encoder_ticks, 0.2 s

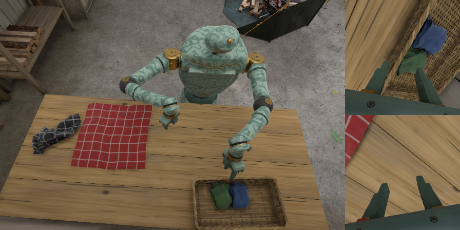R joints 109 50 -75 113 145 -132 62, 502 -228 910, 1 -1 -100, -77 64 -1, 50. L joints 112 5 -77 46 102 -107 4, 748 83 926, 35 4 -94, 88 34 34, 47. Torso joints 158. Base. Camera 978 -192 1900, -48 -2 -88, -6 100 1
3283,2618,1198,3336,3692,546,2750,50,3321,2100,1175,2568,3214,832,2092,47,158,0,0,2048

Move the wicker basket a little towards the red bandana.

3285,2618,1198,3337,3694,545,2751,50,3317,2110,1166,2593,3202,853,2003,47,158,0,0,2048
